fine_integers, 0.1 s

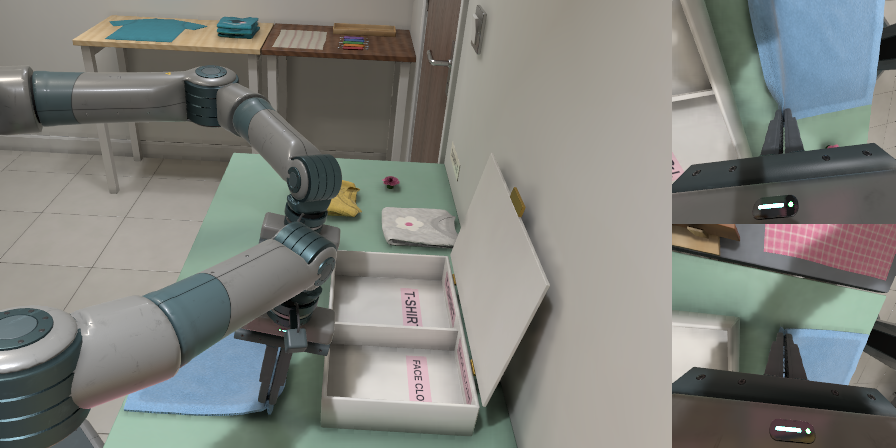R 652 -112 41, -19 1 -98, -98 0 19, 4. L 653 99 40, -19 0 -98, -98 1 19, 4. Base. Camera 747 -707 723, -1 84 -54, 100 3 4
65193,-11224,4085,21223,-21288,-2053,354,65274,9922,4009,21071,-21336,-2025,427,0,0,0

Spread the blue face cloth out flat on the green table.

68435,-11236,3128,21112,-21220,-2166,0,68545,9977,2999,21035,-21279,-2246,0,-2,25,1
